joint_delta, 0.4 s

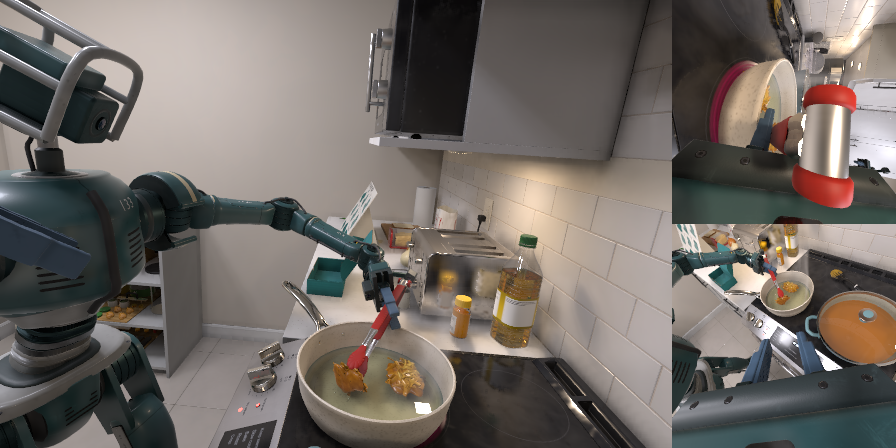R joints 141 74 -107 110 -42 68 -28, 401 -214 369, 31 73 -61, 92 -38 1, 36. L joints 74 65 -88 77 -14 45 -18, 585 290 112, 50 -82 -28, -8 -37 93, 27. Torso joints 424. Base. Camera 691 -378 470, -34 91 -24, 93 36 6

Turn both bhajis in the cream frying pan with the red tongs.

L513500495478476519505495 B500500500
